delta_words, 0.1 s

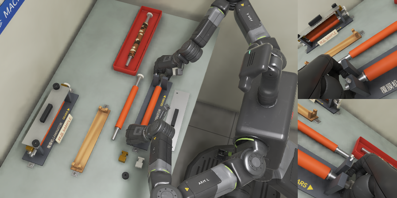R 72 1411 967, -3 99 -10, -95 0 33, 9, tips 15 30 125, 16 61 126, 7 45 62, -10 42 56, -22 42 51. L -29 1409 675, 3 100 9, 95 0 -33, 8, tips 15 -30 124, 16 -61 126, 7 -45 63, -10 -43 56, -22 -41 51. Base. Camera 1456, 1 85 52, 100 -1 0

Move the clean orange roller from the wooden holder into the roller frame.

R right 1 up 19 away 1 tipaway 0 open 15t500488500i499514500m500499504r500499504l500499503 L up 17 near 1 tipaway 0 open 16t500512500i499486500m500501504r500501504l500501503 B500500500
